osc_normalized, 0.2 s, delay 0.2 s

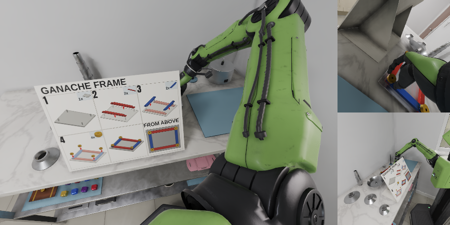R 479 -391 39, 0 0 -100, 34 94 0, 7, tips -3 31 124, 32 61 125, 7 45 69, -10 41 62. Base. Head -38 48. Camera 112 -49 492, 53 -41 -74, -62 -79 0

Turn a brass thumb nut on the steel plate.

[0.000, 0.000, 0.000, 0.000, 0.000, 0.000, 0.63, 0.028, 0.011, 0.001, -0.028, -0.011, 0.002, 0.000, 0.000, 0.000, 0.000, 0.000, 0.000, 0.000, 0.000, 0.000, 0.000, 0.000]
